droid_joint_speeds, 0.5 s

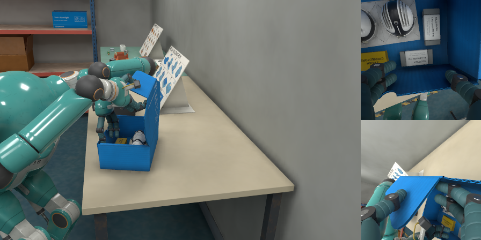R joints 109 61 -37 103 -66 51 -46, 533 42 261, 12 94 -32, 46 -34 -82, 45, tips 0 -31 145, 12 31 146, -12 30 146. L joints 132 57 -66 125 -78 93 20, 407 42 79, 15 -7 -99, 18 -98 10, 79, tips 0 48 145, 12 -47 147, -12 -47 147. Torso joints 277. Base. Camera 1013 -863 591, -32 87 -38, 93 36 3

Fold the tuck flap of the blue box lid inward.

[-0.01, 0.05, -0.01, 0.11, -0.11, -0.07, -0.30, 0.70, 0.000, 0.006, -0.002, 0.000, -0.003, 0.000, 0.000, -0.006, 0.000, 0.01, 0.00, 0.01, -0.01, 0.01, 0.00, 0.01, 0.38, 0.000, -0.001, 0.002, 0.000, 0.000, 0.000, 0.000, 0.000, 0.000, -0.005, 0.000, 0.000, 0.000]
